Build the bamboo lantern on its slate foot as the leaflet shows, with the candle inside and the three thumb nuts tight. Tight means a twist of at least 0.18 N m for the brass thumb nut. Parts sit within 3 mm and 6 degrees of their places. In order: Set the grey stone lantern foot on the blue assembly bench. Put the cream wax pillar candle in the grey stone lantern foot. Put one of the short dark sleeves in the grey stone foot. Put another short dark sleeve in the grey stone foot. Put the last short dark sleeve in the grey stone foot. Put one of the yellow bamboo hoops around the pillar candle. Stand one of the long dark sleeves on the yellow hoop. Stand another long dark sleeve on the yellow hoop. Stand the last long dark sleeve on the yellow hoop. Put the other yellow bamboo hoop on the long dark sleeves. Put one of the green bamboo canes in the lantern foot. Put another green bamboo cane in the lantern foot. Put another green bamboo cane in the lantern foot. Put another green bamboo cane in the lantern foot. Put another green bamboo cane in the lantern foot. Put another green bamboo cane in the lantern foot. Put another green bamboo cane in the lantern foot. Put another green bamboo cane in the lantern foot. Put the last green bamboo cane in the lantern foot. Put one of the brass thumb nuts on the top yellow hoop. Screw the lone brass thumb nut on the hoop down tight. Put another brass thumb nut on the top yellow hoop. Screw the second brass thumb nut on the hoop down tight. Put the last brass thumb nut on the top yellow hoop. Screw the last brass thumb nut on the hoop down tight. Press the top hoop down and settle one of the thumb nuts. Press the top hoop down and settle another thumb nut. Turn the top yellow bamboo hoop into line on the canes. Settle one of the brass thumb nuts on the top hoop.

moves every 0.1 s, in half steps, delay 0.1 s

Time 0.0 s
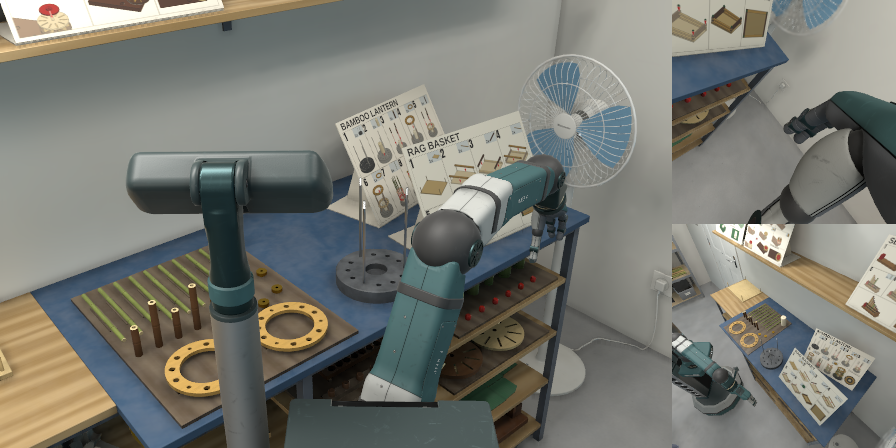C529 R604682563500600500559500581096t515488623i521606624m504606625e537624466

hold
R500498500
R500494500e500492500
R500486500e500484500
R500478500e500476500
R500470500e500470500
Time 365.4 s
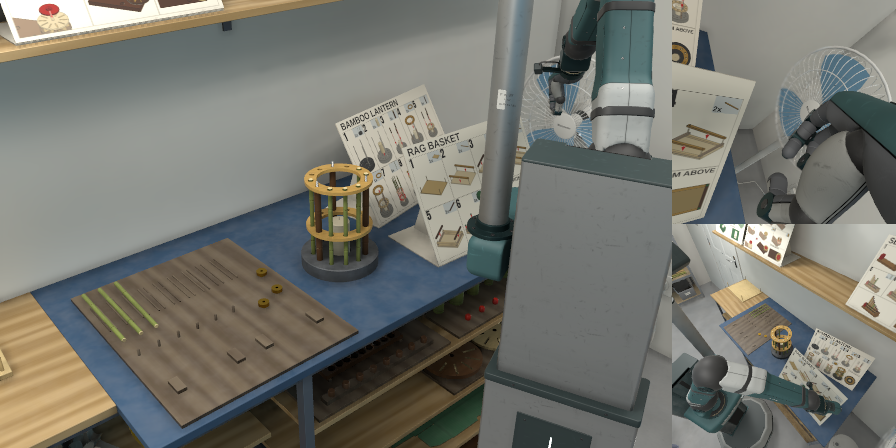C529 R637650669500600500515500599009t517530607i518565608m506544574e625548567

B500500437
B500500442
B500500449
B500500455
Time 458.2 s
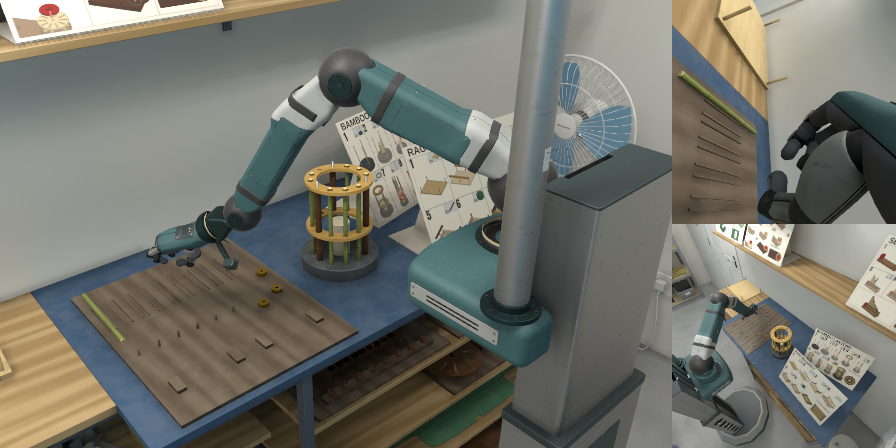C529 R406693563468584545405475480006t518531607i518563608m506543574e502583535

R450522454526474497500
R448522454526474497500
R448524452526474497500
R450524454526474497500
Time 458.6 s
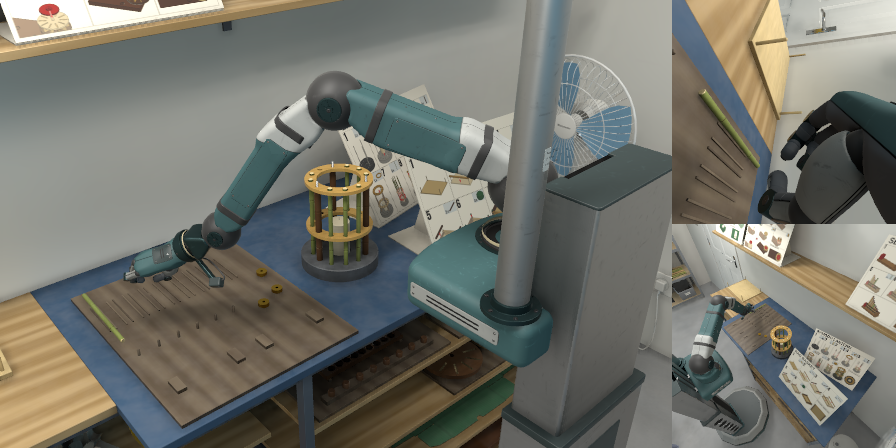C529 R395698555462575553410484459006t518532607i518562608m506543574e497592530

R450524452528474499500
R450524454526476499500
R454528456524478499500
R464530468518484501500
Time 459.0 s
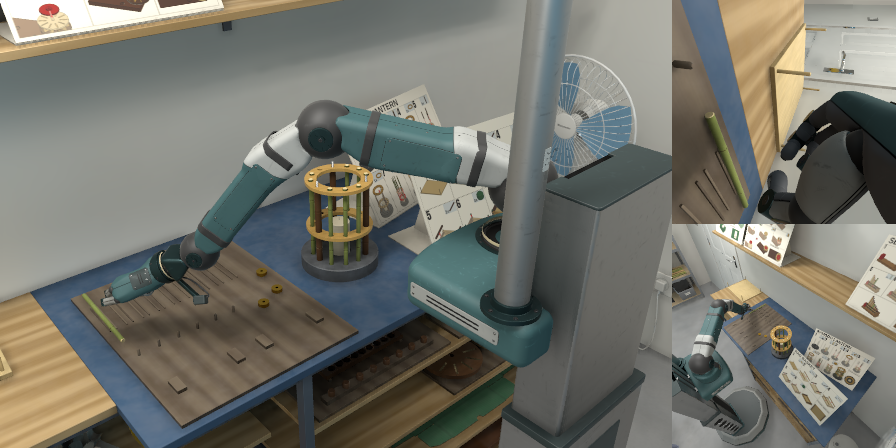C529 R384703546453565560419495441006t518532607i518562608m506543574e493603525

R479536479512490501500
R492530490
R498516494502498500500
hold
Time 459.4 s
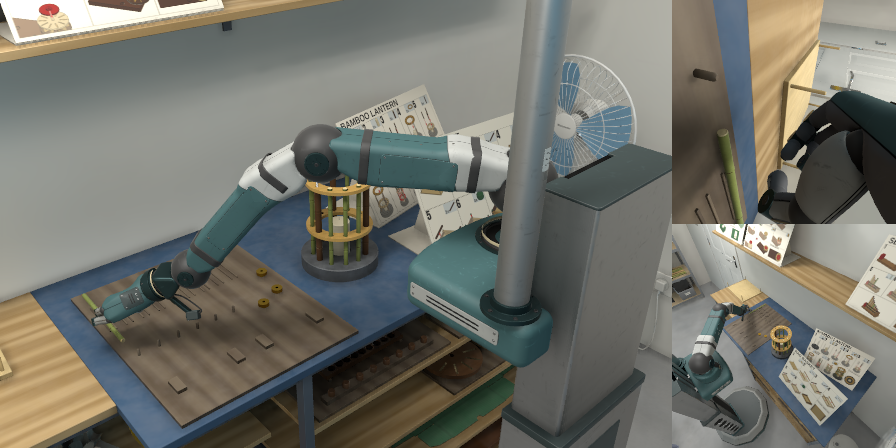C529 R380709542449560561423500436006t518532607i518562608m506543574e490612523

hold
R500500500
R500510500498500500500
R500524500496502498500
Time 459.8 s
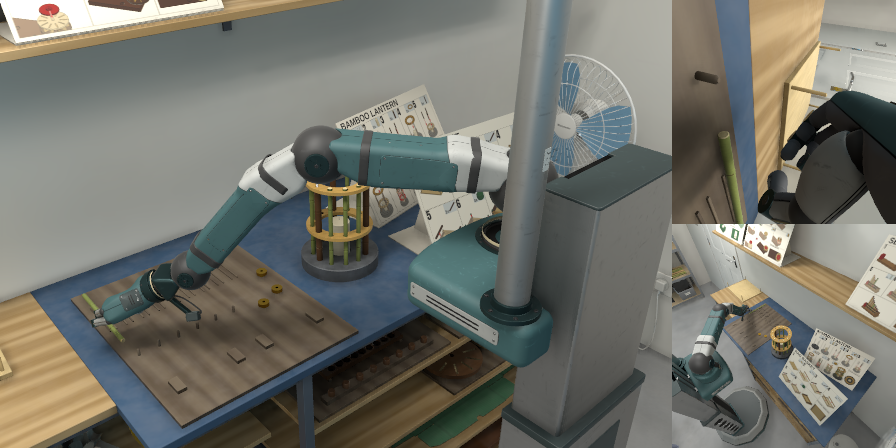C529 R380709542449560561424500436006t518532607i518562608m506543574e490613523

R500538498496502496500
R500546498
R500544498498500498500
R502536500
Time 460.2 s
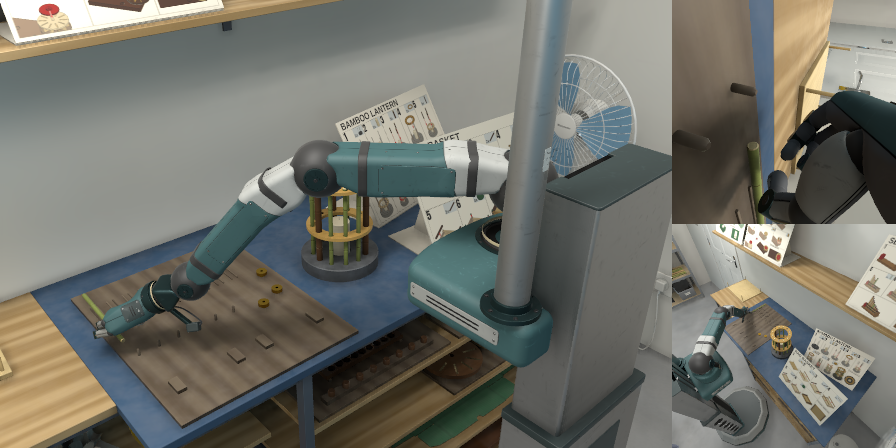C529 R380718542450563560423500436006t518532607i518562608m506543574e490619523

R502524500
R500518500
R498510500
hold
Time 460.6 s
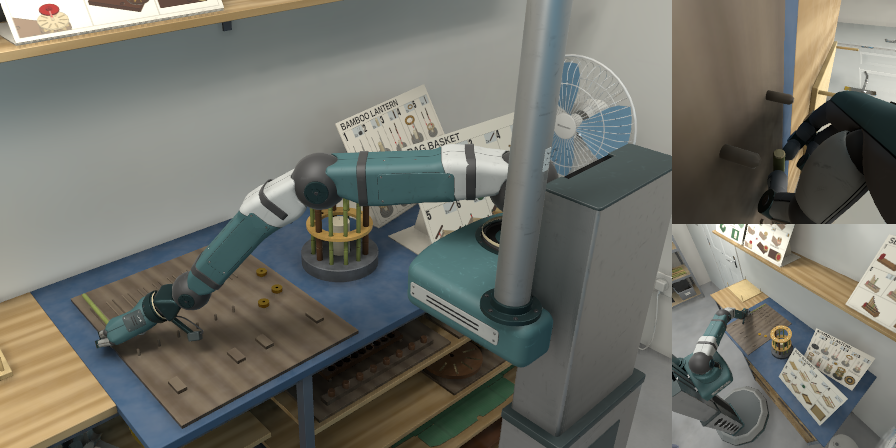C529 R380722542451563560423500437006t517532607i518562608m506543574e490625523

Rt500501500
Rt500504500i500495500
hold
R502502500t501504500i501495500
Rt501498500i501495500
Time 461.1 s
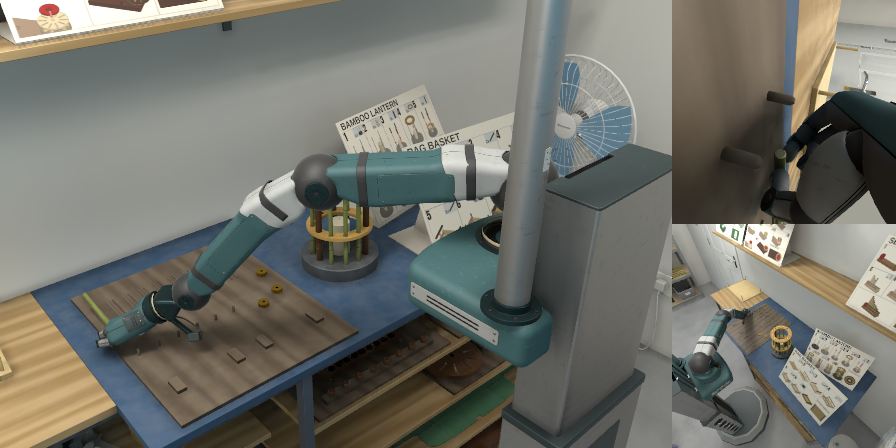C529 R380723541451563560423500437002t517534607i518559608m506543574e490626523

Ri501495500
Ri500495500
Rt500500499i500499499
Rt501508497i501494496m500500498
Rt501514493i502489492m500500497
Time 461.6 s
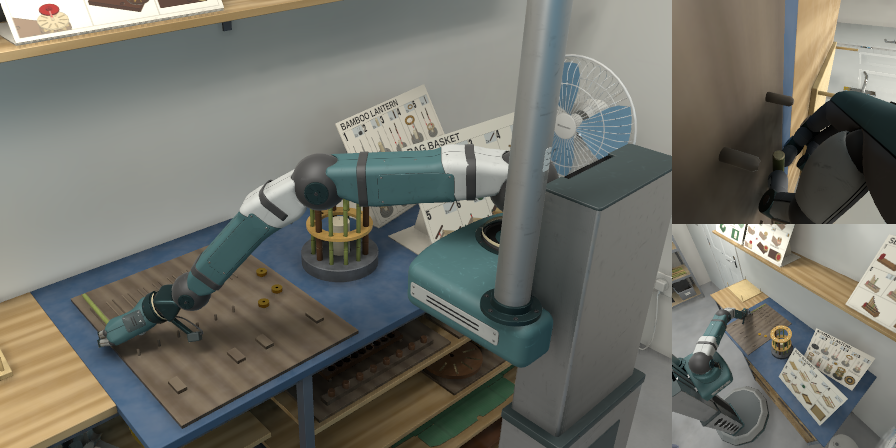C529 R380722541451563560423500437002t518532607i519554608m506543574e490626523

Rt502517491i503485490m500500497
Rm500500497
Rt502516491i502484489m500500497
Rm500500497
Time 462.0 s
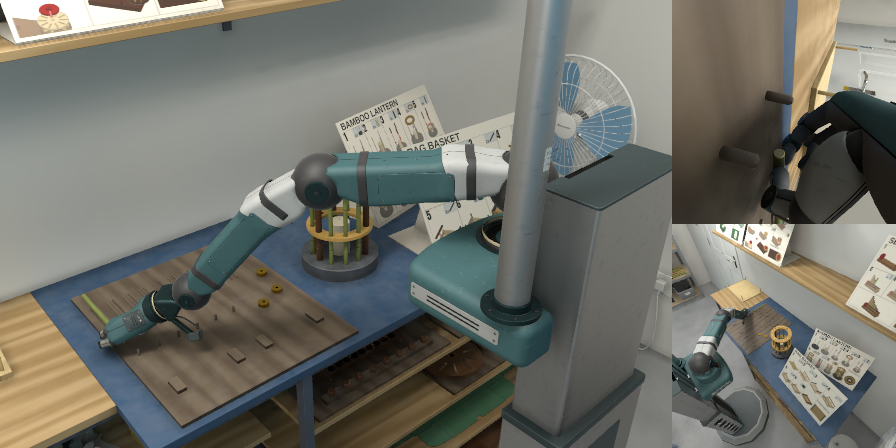C529 R380722541451563560423500437000t518535606i520554608m506543571e490625523

Rt502517490m500500497
Rm500500497
hold
Rm500500497
R500502500
